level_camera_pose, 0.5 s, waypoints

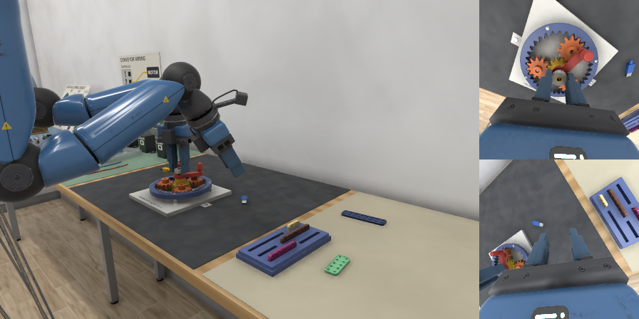R -22 221 766, 41 86 31, 38 15 -91, 42. L -180 275 951, 0 100 0, 90 0 -45, 28. Base. Camera 360, -1 26 96, 100 4 0
R495555441541586531538515409042 L455569488500600500590500455028 B500500500

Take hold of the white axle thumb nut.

R494555441 L455569488500600500549500413044
